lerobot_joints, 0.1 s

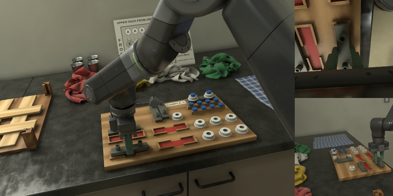R joints -52 53 70 0 57 -51, 474 427 901, 0 0 -100, -97 -23 0, 25. Torso joints 486. Base. Camera -99 319 1375, 88 6 -48, 3 -100 -8
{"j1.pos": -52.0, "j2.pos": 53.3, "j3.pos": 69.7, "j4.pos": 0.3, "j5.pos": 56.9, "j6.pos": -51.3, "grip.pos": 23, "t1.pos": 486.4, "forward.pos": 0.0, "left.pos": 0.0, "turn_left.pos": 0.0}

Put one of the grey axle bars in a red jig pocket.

{"j1.pos": -52.0, "j2.pos": 53.6, "j3.pos": 70.0, "j4.pos": 0.4, "j5.pos": 56.4, "j6.pos": -51.2, "grip.pos": 0, "t1.pos": 486.4, "forward.pos": 0.1, "left.pos": 0.0, "turn_left.pos": 0.0}
